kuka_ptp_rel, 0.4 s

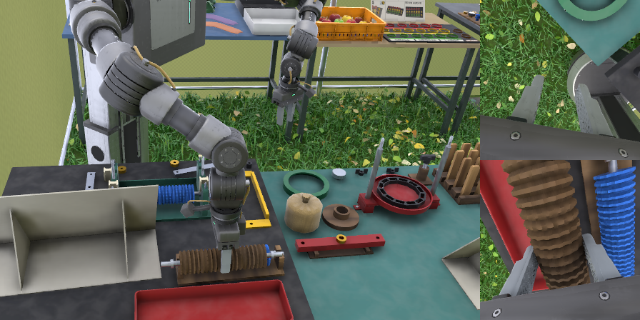R joints 89 38 -123 71 -57 7 85, 588 -420 134, 4 -3 -100, -65 76 -5, 54. L joints 84 45 -115 120 -66 -18 -36, 400 297 133, 0 0 -100, -31 -95 0, 40. Torso joints 872. Base. Camera 1001 -1168 957, -39 75 -54, 86 50 7

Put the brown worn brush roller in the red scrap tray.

R: PTP_REL {A1 -7.14, A2 -1.22, A3 -1.51, A4 -11.32, A5 7.31, A6 -2.39, A7 -5.89}
R: GRIP(43.9)
L: PTP_REL {A1 -0.04, A2 0.19, A3 -0.02, A4 0.04, A5 0.10, A6 -0.06, A7 -0.19}
